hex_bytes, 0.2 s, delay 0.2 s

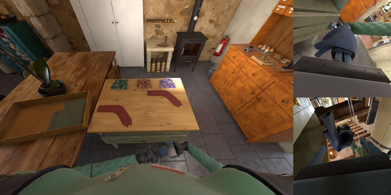R 210 1029 221, -93 -28 -24, 25 0 -97, 108. L 132 997 192, 89 36 28, 44 -50 -74, 4. Base. Head 0 50. Camera 1609, 0 77 64, 100 0 0

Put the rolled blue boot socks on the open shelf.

80D8108117E67C27F40387FD8107FB7EE7EB7E6FFF800800800800800
